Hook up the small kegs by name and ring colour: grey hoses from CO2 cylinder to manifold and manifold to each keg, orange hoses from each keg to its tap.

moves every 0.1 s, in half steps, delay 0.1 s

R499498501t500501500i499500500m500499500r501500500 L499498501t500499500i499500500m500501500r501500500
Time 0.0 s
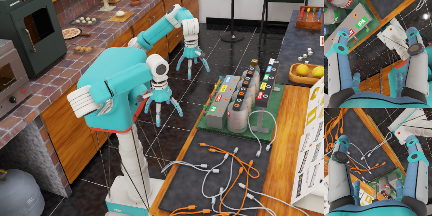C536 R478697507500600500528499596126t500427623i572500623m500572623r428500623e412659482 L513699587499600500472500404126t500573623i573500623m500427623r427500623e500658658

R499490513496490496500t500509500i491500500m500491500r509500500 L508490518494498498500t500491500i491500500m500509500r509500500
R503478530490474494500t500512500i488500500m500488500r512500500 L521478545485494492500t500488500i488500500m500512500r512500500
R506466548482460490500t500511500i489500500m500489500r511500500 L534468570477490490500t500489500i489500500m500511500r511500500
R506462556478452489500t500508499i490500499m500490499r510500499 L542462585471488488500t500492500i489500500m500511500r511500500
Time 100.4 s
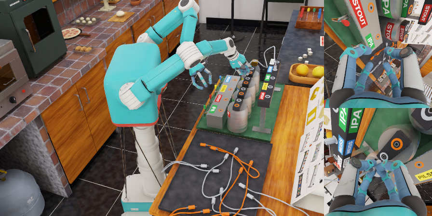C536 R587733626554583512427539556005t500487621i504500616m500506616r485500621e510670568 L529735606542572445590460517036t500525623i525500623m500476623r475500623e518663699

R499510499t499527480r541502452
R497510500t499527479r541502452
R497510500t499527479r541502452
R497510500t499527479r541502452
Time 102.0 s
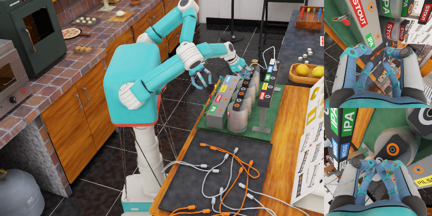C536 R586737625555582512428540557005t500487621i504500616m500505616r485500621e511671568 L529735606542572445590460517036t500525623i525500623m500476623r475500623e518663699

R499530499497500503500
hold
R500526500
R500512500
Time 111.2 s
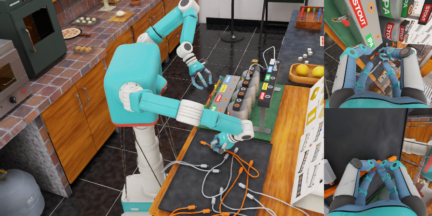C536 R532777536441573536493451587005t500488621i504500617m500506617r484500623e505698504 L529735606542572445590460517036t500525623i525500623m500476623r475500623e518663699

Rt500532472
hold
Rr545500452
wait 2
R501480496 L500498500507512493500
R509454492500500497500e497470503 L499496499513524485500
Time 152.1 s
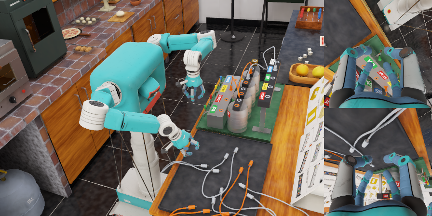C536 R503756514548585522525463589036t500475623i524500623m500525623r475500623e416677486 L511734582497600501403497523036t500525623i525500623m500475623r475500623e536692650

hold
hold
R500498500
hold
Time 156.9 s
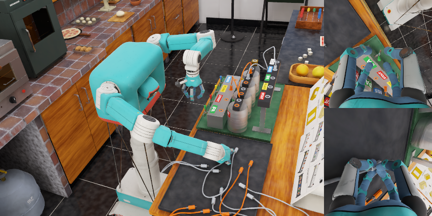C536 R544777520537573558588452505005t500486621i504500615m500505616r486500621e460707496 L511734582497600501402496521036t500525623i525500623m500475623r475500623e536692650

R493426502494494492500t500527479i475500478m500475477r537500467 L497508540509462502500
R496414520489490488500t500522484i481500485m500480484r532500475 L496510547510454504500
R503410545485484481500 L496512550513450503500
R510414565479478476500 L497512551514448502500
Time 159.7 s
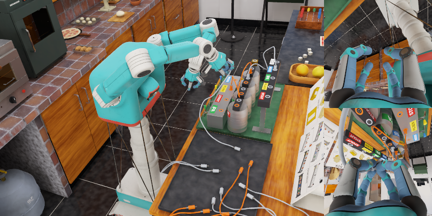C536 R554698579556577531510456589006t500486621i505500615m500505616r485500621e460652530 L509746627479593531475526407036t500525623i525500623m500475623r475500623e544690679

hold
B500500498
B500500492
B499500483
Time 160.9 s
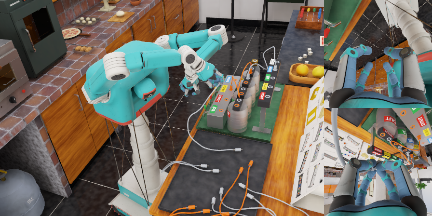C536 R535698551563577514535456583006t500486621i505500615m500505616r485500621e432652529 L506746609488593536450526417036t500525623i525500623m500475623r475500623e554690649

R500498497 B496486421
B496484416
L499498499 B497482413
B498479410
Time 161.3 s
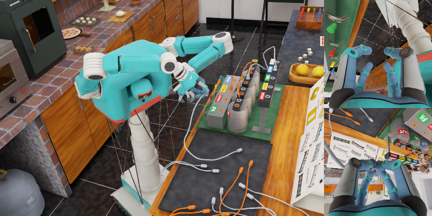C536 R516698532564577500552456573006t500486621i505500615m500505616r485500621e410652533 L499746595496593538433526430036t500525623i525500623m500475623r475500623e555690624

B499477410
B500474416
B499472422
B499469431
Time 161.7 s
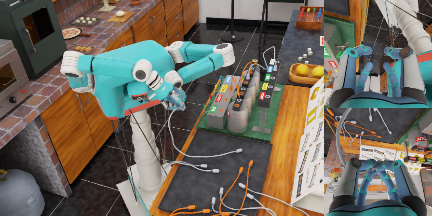C536 R492698516562577485568456559006t500486621i505500615m500505616r485500621e392652541 L491746581505593537419526448036t500525623i525500623m500475623r475500623e552690600

R500498503500500500500 B499466432
B499464436
B498461447
B498459453
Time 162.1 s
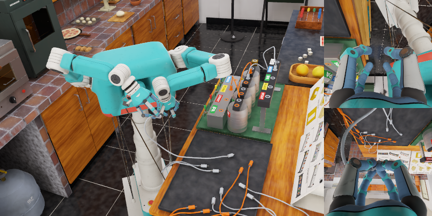C536 R469698506558577473578456544006t500486621i505500615m500505616r485500621e375652552 L481746570513593536410526465036t500525623i525500623m500475623r475500623e545690575

R504496504t500524483i479500483m500478482r534499472 B498458454
Rt500523484i481500485m500480484r532499475 B499455463
Rr532499475 B498454474
Rr532499475 B498452487
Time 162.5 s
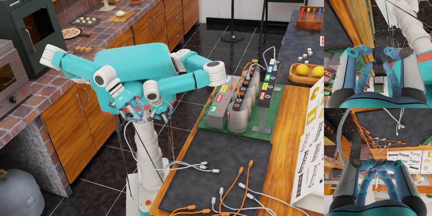C536 R453698502554577465583456533006t500486621i505500615m500505616r485500621e365652561 L473746564518592534406526478036t500525623i525500623m500475623r475500623e536690558

Rr532499475 B498452489
Rr532499475 L499496507
Rr532499475 L497498503
R501498501r532499475
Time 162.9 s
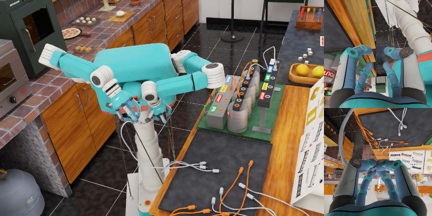C536 R450698501553577464584456531006t500486621i505500615m500505616r485500621e364652562 L472746563518593533406526480036t500525623i525500623m500475623r475500623e535690555

hold
hold
hold
hold
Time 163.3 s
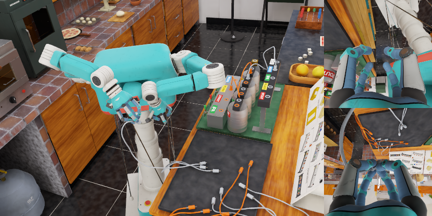C536 R451698502553577464584456531006t500486621i505500615m500505616r485500621e364652562 L473746563518593533406526480036t500525623i525500623m500475623r475500623e535690555

hold
hold
R500508503491492508500 L506498484490490502500 B500500500
R500518503478482515500 L514500467482478505500
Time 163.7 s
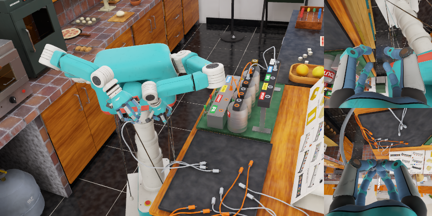C536 R451698502553577464584457532006t500486621i505500615m500505616r485500621e364652562 L473746562518593533406526479036t500525623i525500623m500475623r475500623e535690555

R503528503470474522500 L521500452476470508500
R493534502467470525500r532499475 L516502440472464510500
R491532508468470527500r532499475 L518500438470460513500
R499530507470472527500r532499475 L525500436471458514500
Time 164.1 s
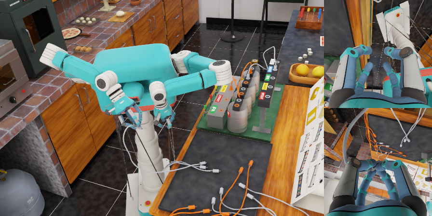C536 R450706501548577457581481556006t500486621i505500615m500505616r485500621e366651562 L476747550505598517413513453036t500525623i525500623m500475623r475500623e543689559

R507524504476476521500r532499475 L529502435471458517500
R504518501483482517500 L526504435473458519500
R501508501 L525502436476458521500
R500500503497498503500 L525502436476458524500e540508530
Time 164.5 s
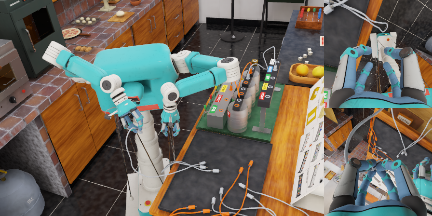C536 R451711501543576452572503570006t500486621i505500615m500505616r485500621e369650564 L482748533487599493436487424036t500525623i525500623m500475623r475500623e555691567

L526502435476458527500
Rr532499475 L523504435480460528500
Rr532499475 L523504435483460531500
Rr532499475 L523504435482460532500
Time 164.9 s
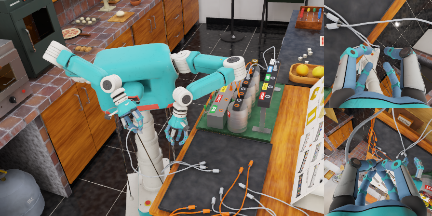C536 R451711501543576452572504570006t500486621i505500615m500505616r485500621e369650564 L487750517472592472468464412036t500525623i525500623m500475623r475500623e562694573

Rr532499475 L523502435482462535500
R500496503r532499475 L525502436484464536500
Rr532499475 L522504439488468535500
Rr532499475 L519504445489472533500
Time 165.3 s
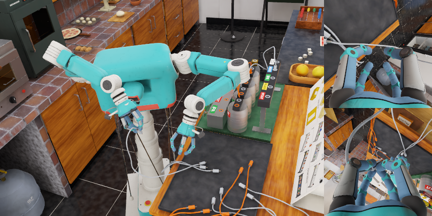C536 R451711502543576452572504570006t500486621i505500615m500505616r485500621e369650564 L491750502460579453504451413036t500525623i525500623m500475623r475500623e566701576

Rr532499475 L514504457492478527500e507518507
Rr532499475 L511500470494486522500
Rr532499475 L505498486498492511500
Rr532499475 L503498497
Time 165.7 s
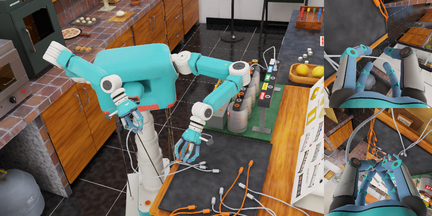C536 R451711502543576452572503570006t500486621i505500615m500505616r485500621e369651564 L494751494454570445523450417036t500525623i525500623m500475623r475500623e567704577

Rr532499475
Rr532499475
Rr532499475
Rr532499475
Rr532499475
Rr532499475
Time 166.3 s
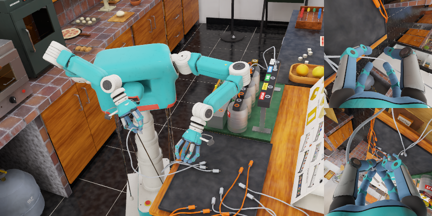C536 R451711502543576452572504570006t500486621i505500615m500505616r485500621e369651564 L494751494454570445523450417036t500525623i525500623m500475623r475500623e567704577

Rr532499475 L499498504
Rr532498475
Rr532498475
Rr532498475
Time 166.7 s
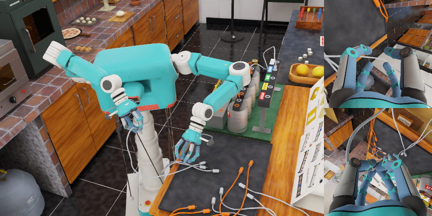C536 R451711502543576452572504570006t500486621i505500615m500505616r485500621e369651564 L493751495454570445523450417036t500525623i525500623m500475623r475500623e567704577

Rr532498475 L500496500 B503500505
Rr532498475 B512500519
R501498499r532498475 L500498500 B521500536
Rr532498475 L503502497500500500500 B523501547
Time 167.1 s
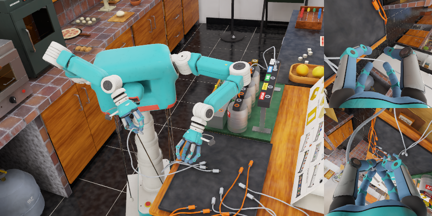C536 R455711497545576453570504572006t500486621i505500615m500505616r485500621e371651557 L497751492456570444525449418036t500525623i525500623m500475623r475500623e569704576

R504500498r532498475 B519501543
Rr532498475 B509503522
Rr532498475
R493492507r532498475 L495492506
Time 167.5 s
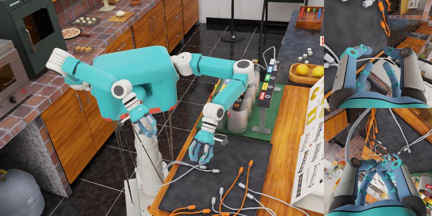C536 R465711494548576457564503577006t500486621i505500615m500505616r485500621e377651547 L508752491460570440532450420036t500525623i525500623m500475623r475500623e572704582

Rr532498475
Rr532498475
Rr532498475
Rr532498475
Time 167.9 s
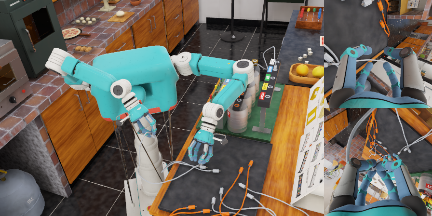C536 R465711494548576457564503577006t500486621i505500615m500505616r485500621e377651547 L508751491460570440532449420036t500525623i525500623m500475623r475500623e572704581

Rr532498475
Rr532498475
Rr532498475
Rr532498475 B500500500
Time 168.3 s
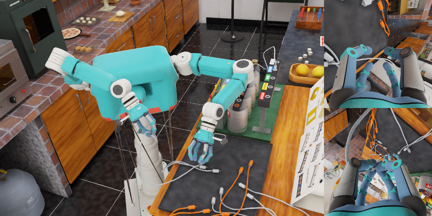C536 R465711494548576457564503577006t500486621i505500615m500505616r485500621e377651547 L508751492460570440532449420036t500525623i525500623m500475623r475500623e572704582

Rr532498475
Rr532498475
Rr532498475
Rr532498475
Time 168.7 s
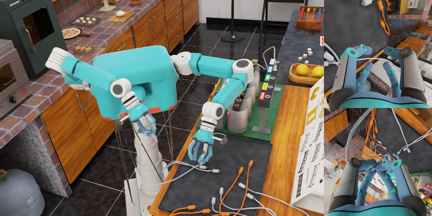C536 R465711494548576457564504577006t500486621i505500615m500505616r485500621e376651547 L508751492460570440532449420036t500525623i525500623m500475623r475500623e572704582

Rr532498475
R503494503499498501500r532498475
R516490503492490506500r532498475 L500494506500498500500
R530484502484482512500r532498475 L501494511
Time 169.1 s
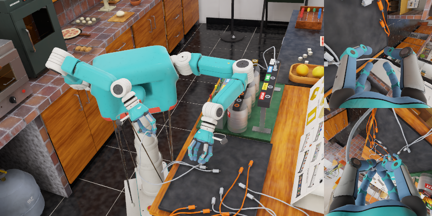C536 R466710494548576456561507579006t500486621i505500615m500505616r485500621e378651547 L508751492461570440532450420036t500525623i525500623m500475623r475500623e572704582

R546476503476476518500r532498475 L501492514500496500500
R555472504472470523500r532498475 L501492514500496500500
R558470504470468527500r532498475 L501490514500496500500
R558466501470468527500r532498475 L501492514500496500500
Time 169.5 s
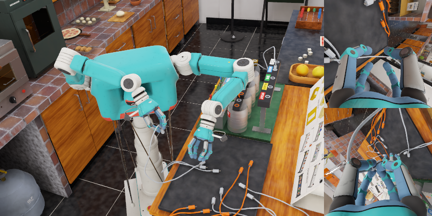C536 R477705494545575451540532586006t500486621i505500615m500505616r485500621e388652548 L508750495463570439535450421036t500525623i525500623m500475623r475500623e573703584

R555452501473470524500r532498475 L502490515500496500500
R546440503476474521500r532498475 L503490518500496500500
R527430503485484514500r532498475 L500490518499494499500
R509426502r532498475 L501490520499494499500
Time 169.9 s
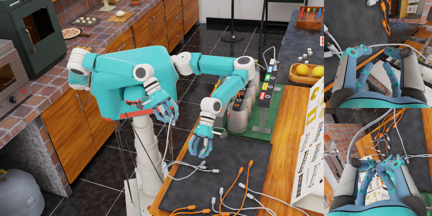C536 R487693494542574447518551584006t500486621i505500615m500505616r485500621e398654550 L509749498465570438537449422036t500525623i525500623m500475623r475500623e575702586

R501428501r532498475 L501488520499494501500
R500436503r532498475 L501488520499494501500
R500448503r532498475 L503490521500494500500
R499454501r532498475 L503490521500494500500
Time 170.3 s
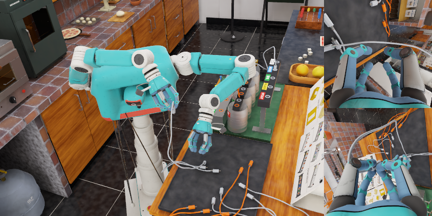C536 R487680494542574447517551584006t500486621i505500615m500505616r485500621e400653552 L509747502468570436541449424036t500525623i525500623m500475623r475500623e576701589

R500460500r532498475 L501488520500494500500
R501464501r532498475 L503490518500494500500
R501468501r532498475 L501490517500496500500
R499470501r532498475 L501490517500496500500
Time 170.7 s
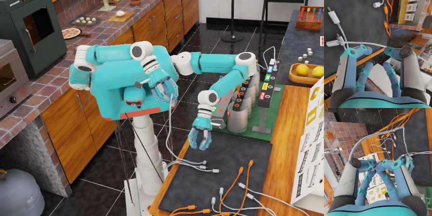C536 R487672494542574447517551584006t500486621i505500615m500505616r485500621e403654554 L510745506470570435544449426036t500525623i525500623m500475623r475500623e577700592

R499472501r532498475 L501490517500496500500
R500474503r532498475 L501492514500496500500
R500476503r532498475 L501494514500496500500
R500480503r532498475 L499494513500496500500
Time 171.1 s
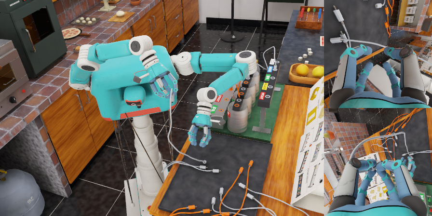C536 R487667494542574447517551585006t500486621i505500615m500505616r485500621e406654555 L510744509473570434547449427036t500525623i525500623m500475623r475500623e578699594

R500482503r532498475 L501492511500496500500
R499484501r532498475 L502492510
Rr532498475
Rr532498475
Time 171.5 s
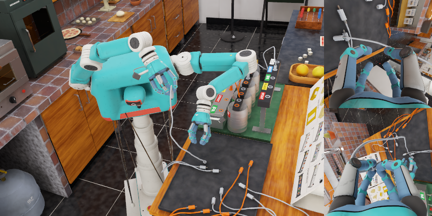C536 R487665494542574447517551584006t500486621i505500615m500505616r485500621e408655556 L510743511474570433548449428036t500525623i525500623m500475623r475500623e578699595

Rt501523484r532498475 L499498501
Rt501523484r532498475
R500496503t501523484r532498475
Rt501523484r532498475
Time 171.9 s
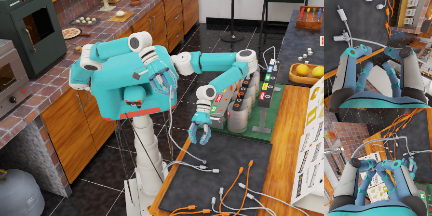C536 R487665494542574447517551584006t500486621i505500615m500505616r485500621e408655556 L510743511474570433548449428036t500525623i525500623m500475623r475500623e578699595

Rt501523484r532498475
Rt501523484r532498475
Rt501523484r532498475 L500502503504496498500e497492495
Rt501523484r532498475 L503512505515490495500
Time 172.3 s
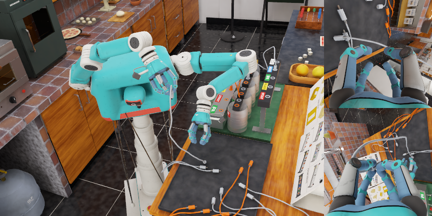C536 R487665494542574447517551584006t500486621i505500615m500505616r485500621e408655556 L510744511474570434548450428036t500525623i525500623m500475623r475500623e578699595

Rt501523484r532498475 L505520510528486490500
Rt501523484r532498475 L506528511538482488500
Rt501523484r532498475 L508536512543478485500
Rt501523484r532498475 L508538512544476483500
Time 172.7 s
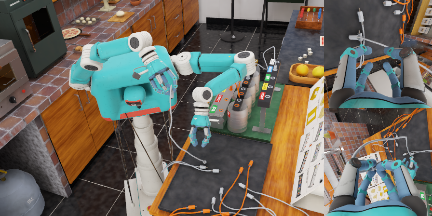C536 R487665494542574447517551584006t500486621i505500615m500505616r485500621e408655556 L512751513490588453554465424036t500525623i525500623m500475623r475500623e573697585

Rt501523484r532498475 L506536514543476482500
Rt501523484r532498475 L506534514540476479500
Rt501523484r532498475 L506530511536478481500
Rt501523484r532498475 L505524510527484484500
